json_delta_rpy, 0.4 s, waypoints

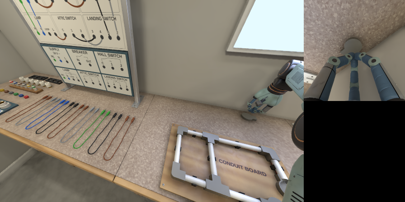R 580 -279 68, 15 -5 -99, 98 15 14, 0, tips 0 -6 148, 5 5 148, -8 4 147. Base. Camera 87 224 483, 75 12 -65, 16 -99 0

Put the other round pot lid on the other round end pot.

{"arm": {"position": {"x": 1.3, "y": -0.5, "z": -29.7}, "rotation": {"roll": 0.8, "pitch": 3.9, "yaw": -0.5}, "grip": 0.43, "thumb": {"thumb_x": 0.0, "thumb_y": -36.5, "thumb_z": -0.2}, "index": {"index_x": 30.8, "index_y": 17.2, "index_z": -0.4}, "middle": {"middle_x": -28.4, "middle_y": 16.3, "middle_z": -0.2}}, "base": {"forward": -0.1, "left": 0.0, "turn_left": 0.0}}
